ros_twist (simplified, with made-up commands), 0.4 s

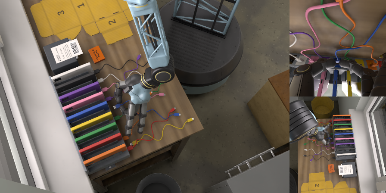R 725 -141 777, 45 -44 -78, 68 73 -2, 8, tips 0 -17 158, 30 127 155, 0 14 161, -30 124 157. Camera 1074 107 2052, -31 -13 -94, -38 92 0

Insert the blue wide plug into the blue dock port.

twist: {linear: {x: 0.005, y: -0.008, z: -0.005}, angular: {x: 0.00, y: 0.00, z: 0.00}}
gripper: {position: 0.000}
thumb: {thumb_x: 0.000, thumb_y: 0.000, thumb_z: 0.000}
index: {index_x: 0.000, index_y: 0.000, index_z: 0.000}
middle: {middle_x: 0.000, middle_y: 0.000, middle_z: 0.000}
ring: {ring_x: 0.000, ring_y: 0.000, ring_z: 0.000}
